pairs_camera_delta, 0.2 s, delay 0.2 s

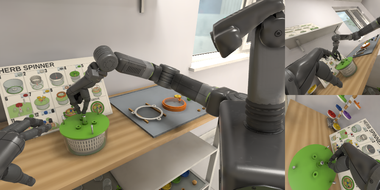R -234 59 694, -2 91 40, -100 -2 -1, 0, tips 15 34 124, 17 51 125, 6 43 68, -10 41 61, -21 40 55. L -231 128 408, 10 29 95, -12 95 -27, 96, tips 15 12 123, 21 -106 124, 4 -106 125, -13 -107 122, -28 -104 102. Base. Camera 467, 2 -91 -40

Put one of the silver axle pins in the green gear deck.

R: position x=+2 y=+0 z=+0 thumb thumb_x=+0 thumb_y=+6 thumb_z=-1 index index_x=+0 index_y=-1 index_z=-1 middle middle_x=+0 middle_y=+0 middle_z=+1 ring ring_x=+0 ring_y=+0 ring_z=+0 little little_x=+0 little_y=+0 little_z=+1 | L: position x=+0 y=+0 z=+0 | base forward=+0 left=+0 turn_left=+0.0
